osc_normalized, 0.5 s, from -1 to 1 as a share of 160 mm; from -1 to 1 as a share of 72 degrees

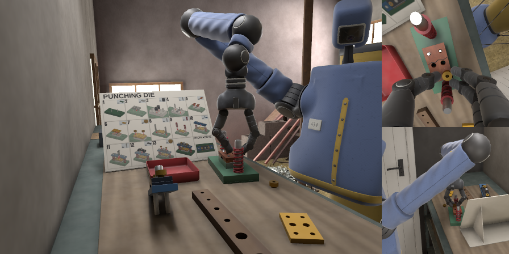R 557 -4 94, 0 1 -100, -80 60 0, 20, tips 0 -21 175, 15 21 178, -15 20 177. Camera 1019 638 281, -43 -89 -15, -90 44 -3

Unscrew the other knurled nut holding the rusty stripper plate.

[-0.006, -0.005, -0.014, 0.001, 0.001, -0.319, 1.00, 0.000, 0.083, -0.027, 0.000, -0.068, -0.022, 0.000, -0.062, -0.014]
